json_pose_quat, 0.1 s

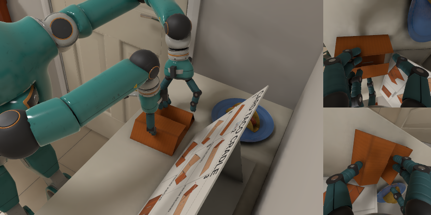R 434 249 63, -3 28 -96, -50 83 26, 70, tips 0 -43 146, 12 44 146, -12 44 146. L 459 343 68, 24 -17 -96, 97 13 22, 72, tips 0 45 146, 12 -45 146, -12 -44 147. Base. Camera 797 -266 686, -41 61 -68, 81 59 5
{"right": {"position": [0.434, 0.249, 0.063], "rotation": [0.019, -0.258, 0.956, 0.140], "gripper": 0.070, "thumb": [0.000, -0.043, 0.146], "index": [0.012, 0.044, 0.146], "middle": [-0.012, 0.044, 0.146]}, "left": {"position": [0.459, 0.343, 0.068], "rotation": [0.148, 0.660, 0.736, 0.017], "gripper": 0.072, "thumb": [0.000, 0.045, 0.146], "index": [0.012, -0.045, 0.146], "middle": [-0.012, -0.044, 0.147]}, "base": [0.000, 0.000, 0.000]}

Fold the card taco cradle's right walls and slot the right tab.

{"right": {"position": [0.436, 0.249, 0.057], "rotation": [0.021, -0.324, 0.941, 0.098], "gripper": 0.072, "thumb": [0.000, -0.045, 0.146], "index": [0.012, 0.043, 0.146]}, "left": {"position": [0.460, 0.341, 0.063], "rotation": [0.152, 0.658, 0.737, 0.018], "gripper": 0.075, "thumb": [0.000, 0.044, 0.146], "index": [0.012, -0.052, 0.147], "middle": [-0.012, -0.041, 0.147]}}
